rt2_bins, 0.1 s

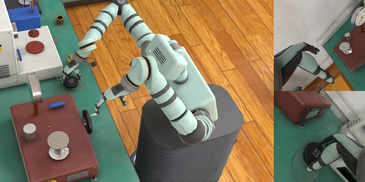R 511 -315 33, -4 7 -100, 99 11 -3, 53, tips 13 -5 105, 13 83 106, 6 37 60. L 519 211 467, 0 0 -100, -100 0 0, 81, tips 13 10 103, 18 -89 104, 3 -89 105. Camera 910 1103 1685, -31 -58 -75, -93 36 10

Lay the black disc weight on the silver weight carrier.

0 128 128 128 127 126 128 89 128 128 128 128 128 128 128 128 128 128 128 128 128 128 128 0 128 128 128 128 128 128 128 128 128
